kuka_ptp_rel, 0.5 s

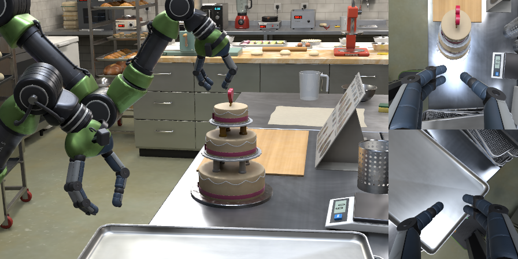R joints 6 7 133 23 -101 129, 520 -251 254, 26 -22 -94, -65 -76 0, 36, tips 0 -27 145, 12 26 147, -12 26 146. L joints 5 36 111 -9 -104 157, 627 329 369, 3 34 -94, 100 -9 0, 26, tips 0 22 146, 12 -21 146, -12 -21 147. Torso joints 690. Base. Camera 907 -1198 656, -21 94 -26, 98 21 -2

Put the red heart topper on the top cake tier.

END
